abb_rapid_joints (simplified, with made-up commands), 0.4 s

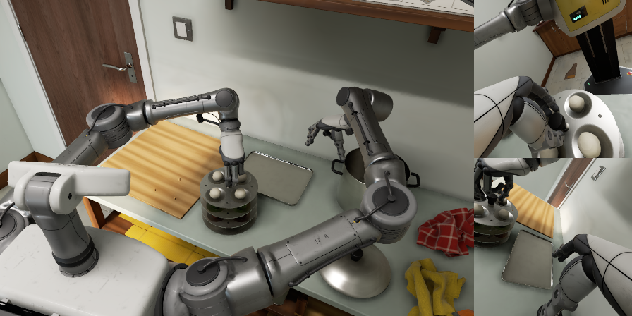R joints 82 76 -64 77 121 -72 -39, 703 -410 1047, 0 0 -100, 52 85 0, 104, tips 9 -10 133, 25 113 135, 7 113 135, -11 44 71. L joints 96 18 -66 69 130 -92 -78, 561 -133 992, 0 0 -100, 89 46 0, 35, tips 15 -26 134, 26 -77 135, 7 -77 135, -11 -44 71. Torso joints 628. Base. Camera -237 -385 1768, 74 21 -64, 27 -96 -1
T_ROB_R: MoveAbsJ [81.7,75.8,-64.0,77.5,120.6,-72.2,-39.1], v10, fine, tool0;
T_ROB_R: g_MoveTo 103.7;
T_ROB_R: Set_thumb [8.7,-10.1,133.0];
T_ROB_R: Set_index [25.2,112.8,134.7];
T_ROB_R: Set_middle [6.7,112.7,135.2];
T_ROB_R: Set_ring [-10.8,43.5,71.3];
T_ROB_L: MoveAbsJ [96.4,17.6,-65.5,68.9,129.5,-92.4,-78.2], v10, fine, tool0;
T_ROB_L: g_MoveTo 35.4;
T_ROB_L: Set_thumb [14.5,-25.7,133.9];
T_ROB_L: Set_index [25.7,-77.2,135.2];
T_ROB_L: Set_middle [7.1,-77.4,135.0];
T_ROB_L: Set_ring [-10.6,-43.9,70.9];
Set_torso [628.5];
Set_base [0.0,0.0,0.0];

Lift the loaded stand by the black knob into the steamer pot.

T_ROB_R: MoveAbsJ [81.5,75.9,-64.0,77.5,120.6,-72.1,-39.2], v10, fine, tool0;
T_ROB_R: Set_thumb [8.6,-9.5,133.1];
T_ROB_R: Set_index [25.2,112.8,134.8];
T_ROB_R: Set_middle [7.1,112.3,135.2];
T_ROB_R: Set_ring [-10.8,43.6,70.8];
T_ROB_L: MoveAbsJ [99.4,33.2,-77.6,95.9,119.1,-53.1,-27.3], v300, fine, tool0;
T_ROB_L: g_MoveTo 37.2;
T_ROB_L: Set_thumb [14.5,-23.7,133.9];
T_ROB_L: Set_index [25.6,-77.4,135.0];
T_ROB_L: Set_middle [6.1,-77.4,135.0];
T_ROB_L: Set_ring [-10.6,-42.9,70.9];
Set_torso [629.4];
